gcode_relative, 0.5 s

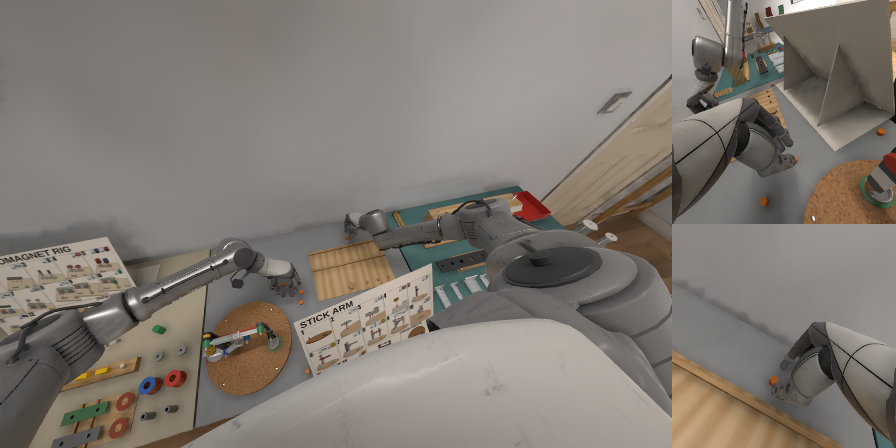R 632 -318 40, 3 20 -98, 99 -12 1, 13, tips 15 30 134, 16 71 135, 7 47 80, -11 44 71. L 445 3 121, -31 5 -95, 14 99 0, 11, tips 16 -37 134, 25 -64 135, 7 -64 135, -11 -65 131. Base. Head -24 52. Camera 125 -32 855, 56 -25 -79, -41 -91 0

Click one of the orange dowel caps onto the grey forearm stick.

T1 G91 G1 X-0.7 Y0.7 Z2.9 A-6.6 B0.9 C-12.2 S13.1
T2 G91 G1 X0.0 Y0.0 Z0.0 A0.0 B0.0 C0.0 S11.2
